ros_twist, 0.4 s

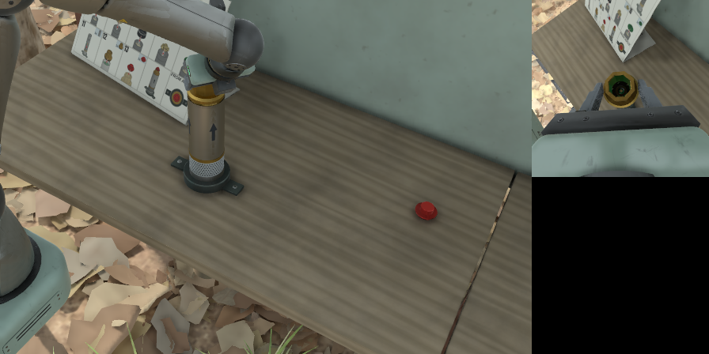R 487 -140 260, 39 52 -76, 80 -60 0, 62. Base. Camera -305 -671 967, 63 31 -71, 50 -87 6

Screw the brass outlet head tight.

twist: {linear: {x: 0.003, y: 0.004, z: -0.003}, angular: {x: -0.47, y: 0.33, z: 0.00}}
gripper: {position: 0.062}
cmd_vel: {linear: {x: 0.000, y: 0.000}, angular: {z: 0.000}}
